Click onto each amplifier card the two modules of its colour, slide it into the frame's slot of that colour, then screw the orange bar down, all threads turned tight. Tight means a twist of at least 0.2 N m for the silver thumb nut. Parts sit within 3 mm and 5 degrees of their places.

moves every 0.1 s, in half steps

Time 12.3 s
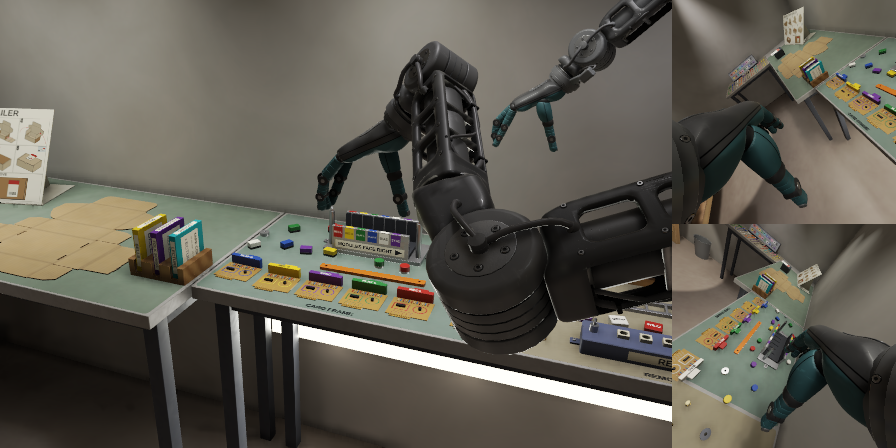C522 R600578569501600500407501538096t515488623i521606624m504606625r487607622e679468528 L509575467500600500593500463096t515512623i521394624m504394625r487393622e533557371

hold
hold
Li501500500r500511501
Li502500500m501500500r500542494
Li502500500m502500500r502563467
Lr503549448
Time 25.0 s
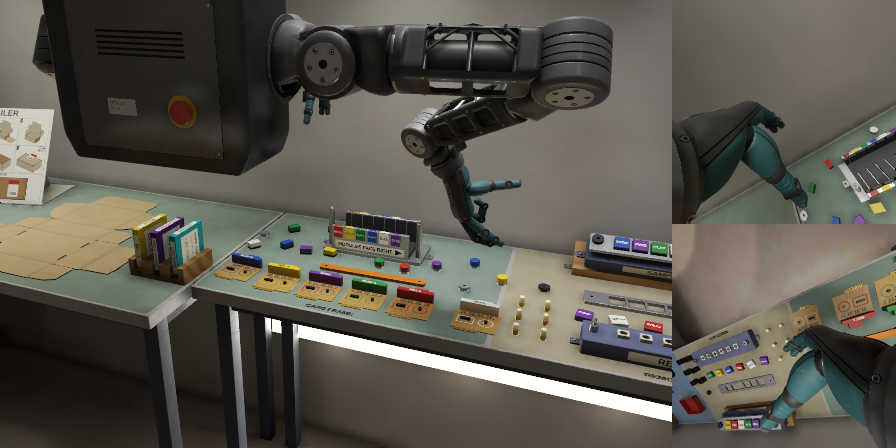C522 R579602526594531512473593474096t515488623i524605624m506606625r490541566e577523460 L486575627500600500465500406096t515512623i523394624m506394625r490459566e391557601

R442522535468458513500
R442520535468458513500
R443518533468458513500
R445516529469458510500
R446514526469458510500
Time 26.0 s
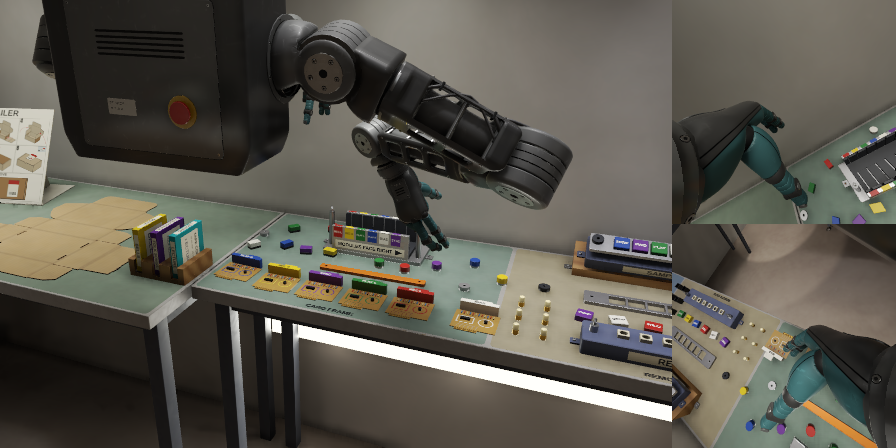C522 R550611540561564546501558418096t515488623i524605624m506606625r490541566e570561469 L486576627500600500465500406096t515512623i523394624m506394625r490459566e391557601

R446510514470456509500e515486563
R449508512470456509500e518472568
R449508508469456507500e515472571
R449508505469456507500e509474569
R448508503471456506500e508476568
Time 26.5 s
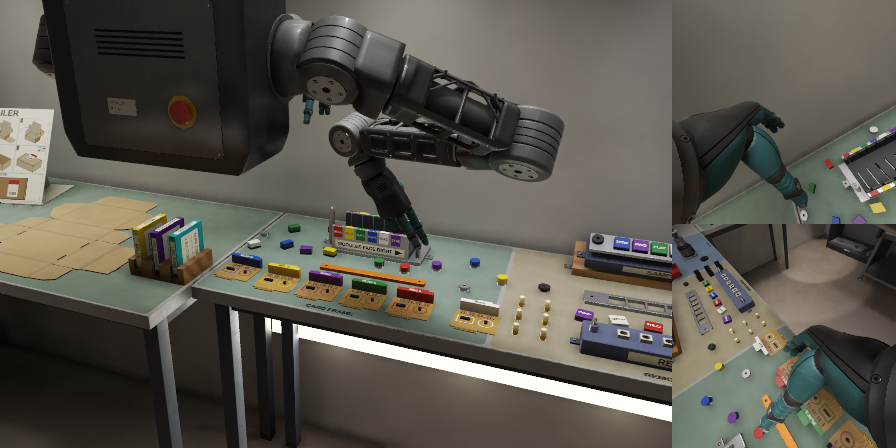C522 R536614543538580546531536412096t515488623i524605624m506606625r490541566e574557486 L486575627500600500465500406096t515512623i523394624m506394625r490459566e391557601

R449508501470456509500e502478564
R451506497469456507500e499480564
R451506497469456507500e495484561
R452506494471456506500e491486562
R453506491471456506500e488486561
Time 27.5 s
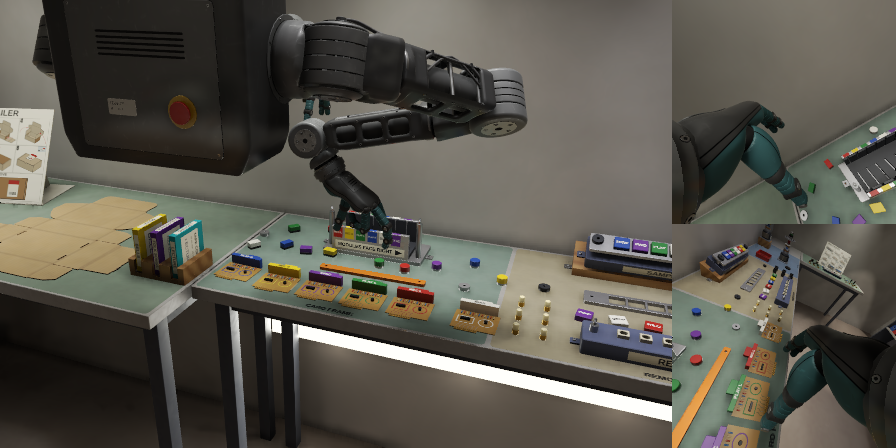C522 R511618537503599512586504450096t515488623i524605624m506606625r490541566e569547518 L486575627500600500465500406096t515512623i523394624m506394625r490459566e391557601

R466508486468462505500e470462570
R480506491479474504500e479472546
Re492488517
hold
hold
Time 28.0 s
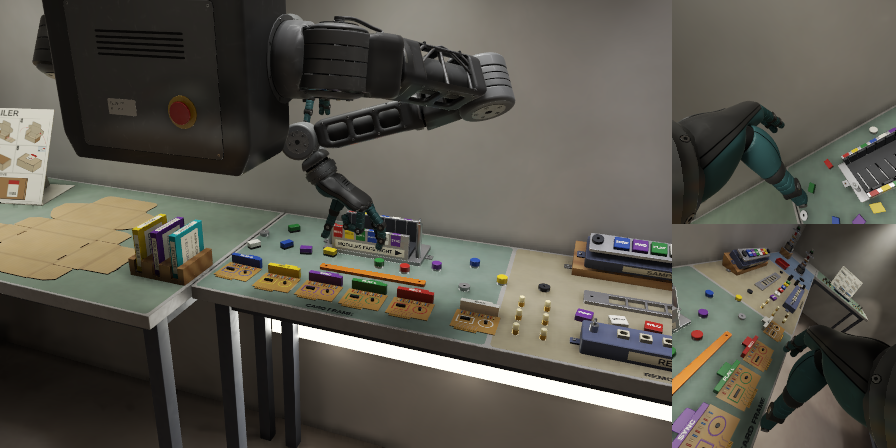C522 R507619535500600500593500463096t515488623i524605624m506606625r490541566e564542528 L486575627500600500465500406096t515512623i523394624m506394625r490459566e391557601

hold
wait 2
R500496500
R498474501e497468514
R498450501e496440521
R501434502e495418522
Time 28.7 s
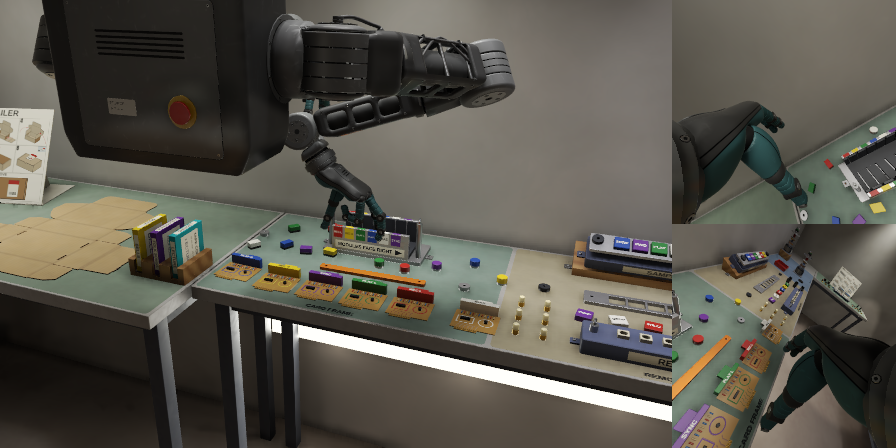C522 R507612535500600501593500463096t515488623i524605624m506606625r490541566e564536530 L486575627500600500465500406096t515512623i523394624m506394625r490459566e391557601

R502438499e496416516
R501460497e494442513
R499484498
hold
hold
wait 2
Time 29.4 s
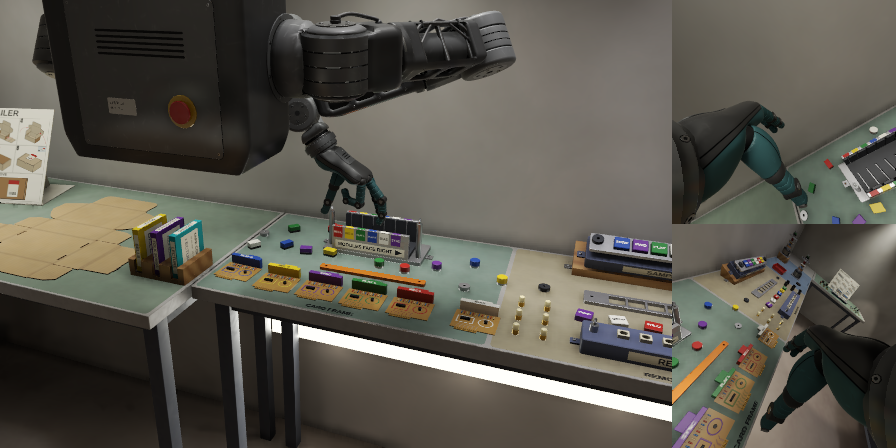C522 R507605535500600500593500463096t515488623i524605624m506606625r490541566e564524532 L486575627500600500465500406096t515512623i523394624m506394625r490459566e391557601

R495502503501502502500
R490502506504504502500
R480502510509508506500e498516501
R473502514512512509500e502522499
R465502516515516512500e501532497
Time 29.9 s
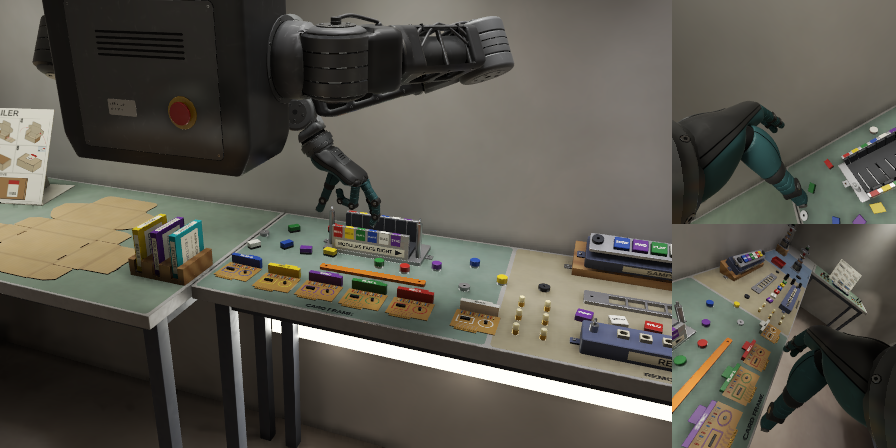C522 R504606537496600505591506458096t515488623i524605624m506606625r490541566e563527532 L486576627500600500465500406096t515512623i523394624m506394625r490459566e391557601

R459500521518522515500e499534498
R452500525520526518500e498542497
R447498528522532521500e497546495
R444494532525538525500e499546491
R442490535526544527500e496552490
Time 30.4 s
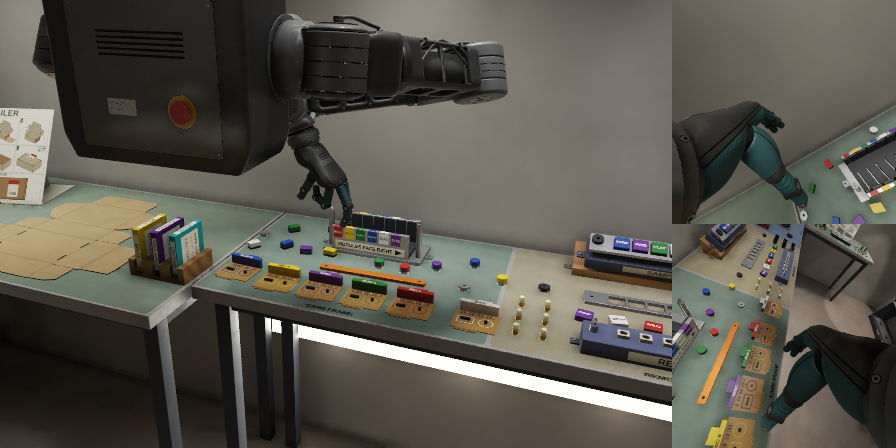C522 R491605544485595525575528440096t515488623i524605624m506606625r490541566e563537532 L486576627500600500465500406096t515512623i523394624m506394625r490459566e391557601

R443486537525550529500e495560484
R444482539522556531500e496562482
R449478543521562534500e491564477
R455474546519568535500e493564474
R464472548516574537500e492568467
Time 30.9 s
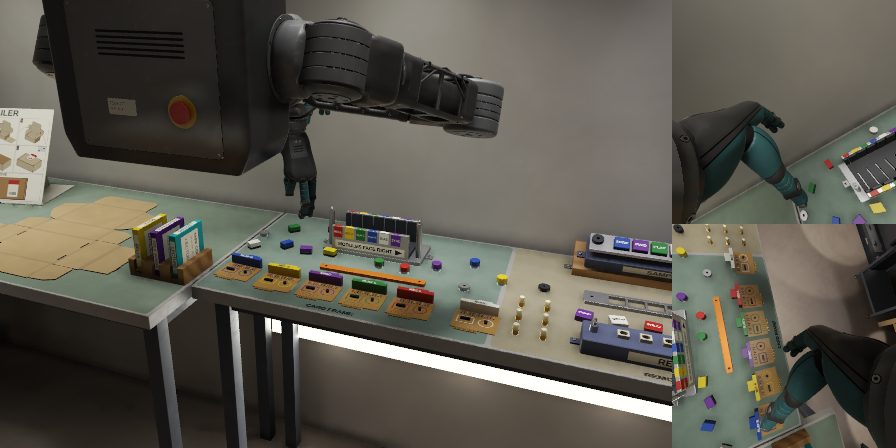C522 R477600555481583552528556422096t515488623i524605624m506606625r490541566e561553527 L486575627500600500465500406096t515512623i523394624m506394625r490459566e391557601

R475470551511578538500e490568461
R486470551508584540500e489568455
R499472552503588540500e489566451
R514476550499590540500e488564446
R527480549494592541500e487560440
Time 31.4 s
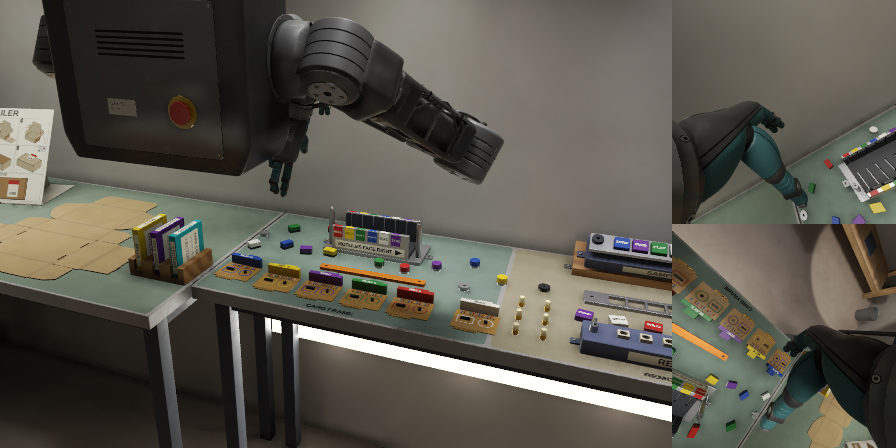C522 R476592569499577564451556433096t515488623i524605624m506606625r490541566e558570516 L486576627500600500465500406096t515512623i523394624m506394625r490459566e391557601

R540484546493596542500e485556434
R554492542489596540500e484552432
R567498537488596538500e484548428
R575504531486594539500e483544426
R585508523485594537500e482538424
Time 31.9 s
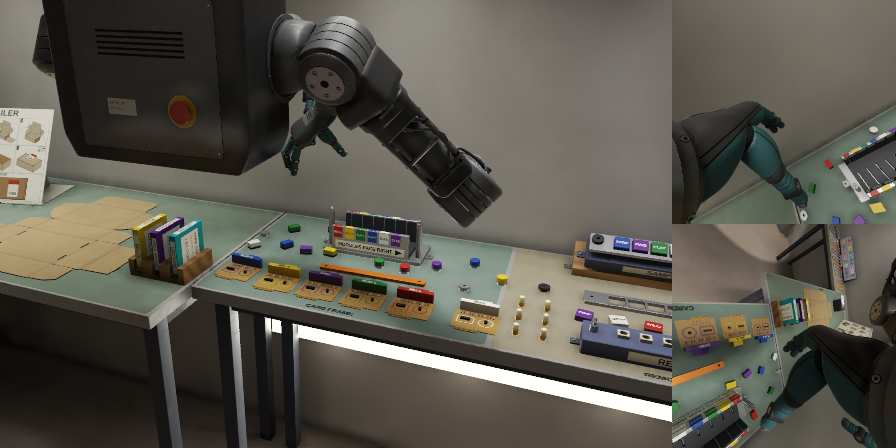C522 R490591578519586547403525494096t515488623i524605624m506606625r490541566e554582499 L486575627500600500465500406096t515512623i523394624m506394625r490459566e391557601

R591514515484592535500e482532424
R596520507485588533500e484524423
R599524501487584532500e485520425
R601524492487580529500e484514428
R601524485488578526500e483510430
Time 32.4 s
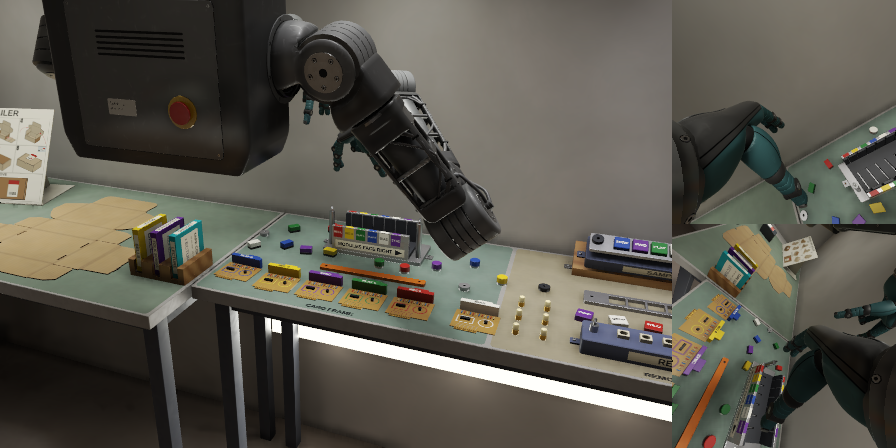C522 R514596579518597519422502563096t515488623i524605624m506606625r490541566e550589480 L486576627500600500465500406096t515512623i523394624m506394625r490459566e391557601

R598524480489572523500
R593524476491566520500
R588522472492560517500
R580520470494556513500e489496448
R573516470495550510500e492492453
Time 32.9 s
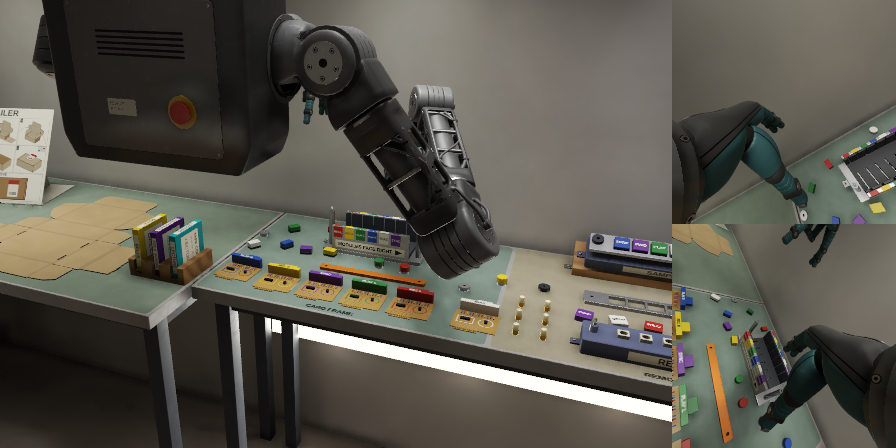C522 R537602572506600504469498595096t515488623i524605624m506606625r490541566e546589465 L486575627500600500465500406096t515512623i523394624m506394625r490459566e391557601

R564512470496542509500e494492459
R554510474498534508500e494494466
R545510477497528507500e495496473
R533506482498522504500e496496482
R523504488498514501500e497496488
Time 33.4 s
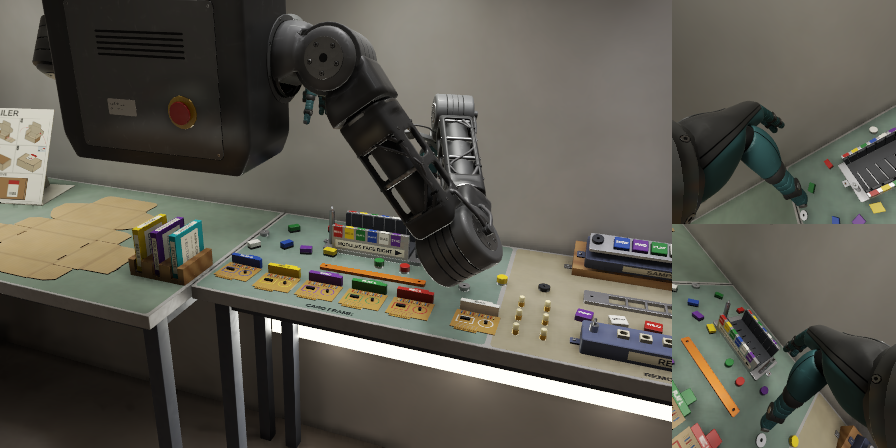C522 R550605565500600500498500600096t515488623i524605624m506606625r490541566e544588457 L486575627500600500465500406096t515512623i523394624m506394625r490459566e391557601

R510502494500508500500
hold
hold
hold
R489500497500504500500t500509501i500487501m500491500
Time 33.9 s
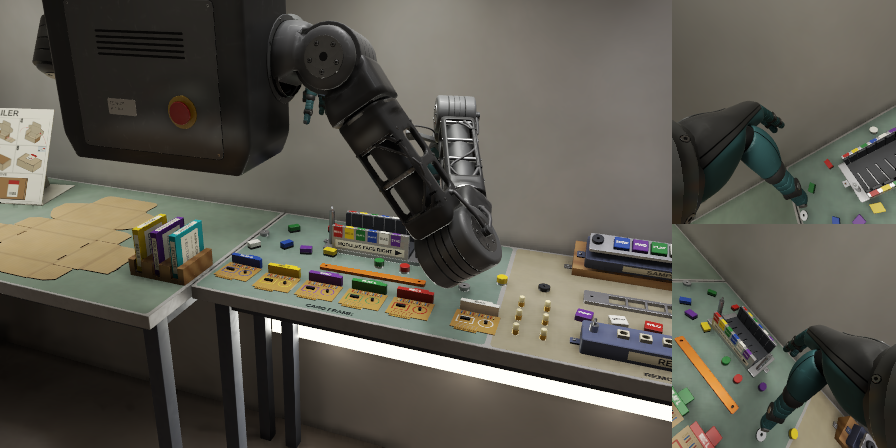C522 R551605564500600500502500600096t515488623i524605625m506606625r490541566e544588456 L486575627500600500465500406096t515512623i523394624m506394625r490459566e391557601

R477504493500512500500t500512501i500485501m500488500
R463518492500532500500t500514501i500488500m500488500
R455530492500550500500t500512500i500489500m500488500
R451540497500560500500t500512500i500488500m500488500
R454544502500562500500t500512500i500488500m500488500
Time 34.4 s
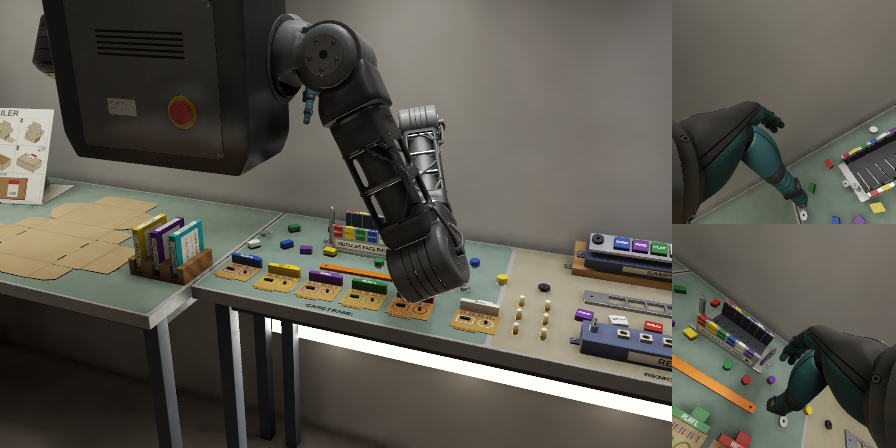C522 R541611563500600500537500593058t515509624i524581626m506585625r490541566e533593455 L486576627500600500465499406096t515512623i523394624m506394625r490459566e391557601

R458546507500564500500t500511500i500489500m500488500
R462548511500564500500t500510500i500495500m500489500
R464550515500564500500t500502500i500497500m500495500
R468550517499562498500t500503500m500497500e425530546
R471550522499562498500t500501500i500498500e454520551
